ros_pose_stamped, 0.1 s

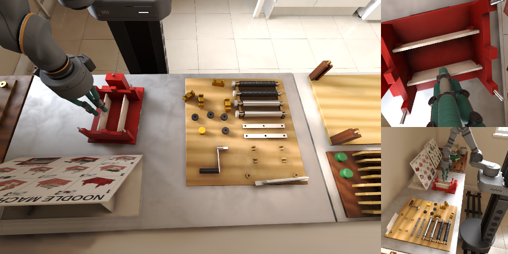R 467 -53 80, 1 1 -100, 90 44 1, 20. Base. Camera 764 238 632, -37 3 -93, 3 100 2
pose: {position: {x: 0.4667, y: -0.0527, z: 0.0799}, orientation: {x: 0.527, y: 0.850, z: 0.006, w: 0.001}}
gripper: {position: 0.0205}
base: {forward: 0.0000, left: 0.0000, turn_left: 0.000}

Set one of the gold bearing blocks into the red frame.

pose: {position: {x: 0.4631, y: -0.0382, z: 0.1049}, orientation: {x: 0.501, y: 0.865, z: 0.006, w: 0.001}}
gripper: {position: 0.0345}
